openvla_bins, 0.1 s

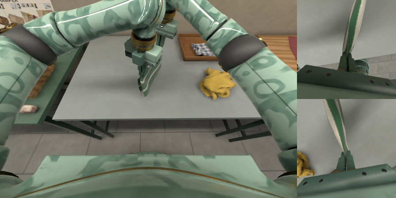R 53 -247 482, -7 46 88, -89 -43 16, 4. L -24 -107 403, -8 47 88, 89 43 -15, 3. Base. Head 0 60. Camera 1271, 0 -50 -87

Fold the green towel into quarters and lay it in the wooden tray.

131 127 127 130 132 140 3 123 124 129 130 132 140 4 128 128 128 128 128
